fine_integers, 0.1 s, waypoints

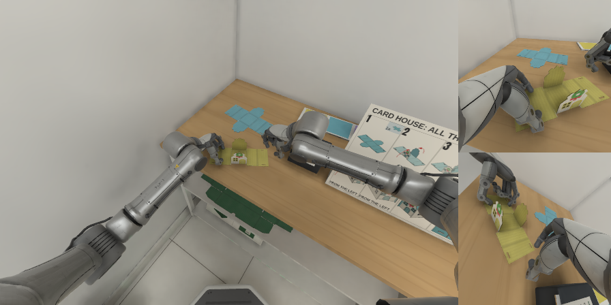R 634 -175 842, -1 0 -100, 85 52 0, 18, tips 16 27 122, 18 74 124, 7 47 80, -11 44 71. L 646 12 808, -7 -54 -84, -100 9 2, 29, tips 15 -20 123, 16 -84 124, 7 -47 80, -11 -43 71. Base. Head -1 51. Camera 129 -3 1467, 62 -1 -78, -2 -100 0
63380,-17541,84210,-15362,-27300,8,1772,1574,2659,12214,1757,7405,12396,676,4697,8005,-1056,4369,7136,64609,1246,80789,17956,-19591,5126,2906,1457,-1999,12325,1610,-8354,12405,672,-4697,8023,-1058,-4350,7133,0,0,0,-194,8945

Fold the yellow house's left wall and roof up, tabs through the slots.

63357,-18049,82159,-21649,-22797,-15,1756,1565,2709,12223,1752,7412,12400,668,4628,8025,-1050,4310,7166,64510,1281,80107,18047,-19480,5098,3719,1349,-1394,12424,1409,-8654,12412,670,-4768,8032,-1057,-4368,7197,-2,-5,3,-132,8941
